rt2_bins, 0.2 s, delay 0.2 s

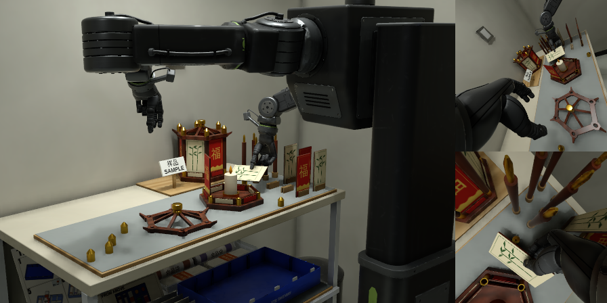R 593 -152 84, -10 72 -69, 18 -67 -72, 0, tips 14 37 103, 19 49 104, 4 49 103, -8 34 55, -18 33 50. L 450 275 285, 0 -1 -100, -76 65 0, 54, tips 12 -6 105, 20 -72 105, 5 -73 105, -8 -34 55, -18 -33 50. Base. Camera -704 883 507, 79 -57 -22, -58 -81 0

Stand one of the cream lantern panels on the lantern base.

0 128 128 129 128 128 128 255 128 128 128 128 128 128 128 128 128 128 128 128 128 128 128 128 128 128 128 128 128 81 128 128 128 128 128 128 128 128 128 128 128 128 128 128 128 128 128 128
